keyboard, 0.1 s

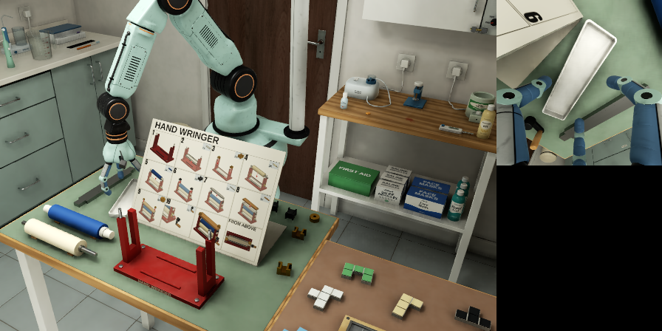R -372 759 1206, 0 100 -1, -99 0 16, 93, tips 0 -54 147, 47 27 147, -47 27 147. Base. Camera 816, 1 50 87, 100 -1 0

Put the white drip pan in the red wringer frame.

> d1 f2 s1
